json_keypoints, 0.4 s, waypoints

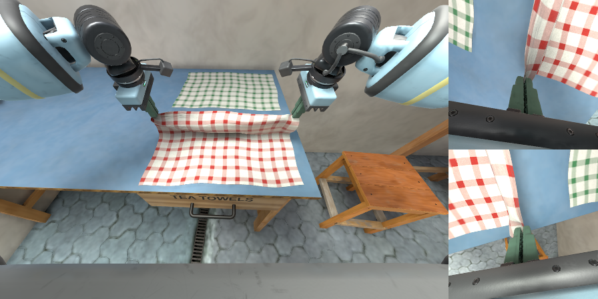R 587 -221 921, 23 1 -97, 97 -1 23, 3. L 592 216 921, 24 1 -97, -97 0 -24, 2. Base. Head 0 52. Camera 218 0 1208, 62 0 -78, 0 -100 0
{"right": {"points": [558.9, -222.6, 1037.5, 575.9, -220.8, 918.2, 597.9, -220.9, 923.5]}, "left": {"points": [563.3, 215.3, 1037.5, 581.0, 216.2, 918.3, 602.6, 216.2, 923.6]}, "base": [0.0, 0.0, 0.000], "head": [-0.001, 0.902]}

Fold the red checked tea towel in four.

{"right": {"points": [559.0, -222.7, 1037.4, 574.7, -221.2, 917.8, 599.4, -221.3, 923.7]}, "left": {"points": [563.6, 215.6, 1037.5, 580.5, 216.9, 918.1, 603.9, 216.9, 923.8]}, "base": [-8.6, 0.9, 0.000], "head": [-0.003, 0.900]}
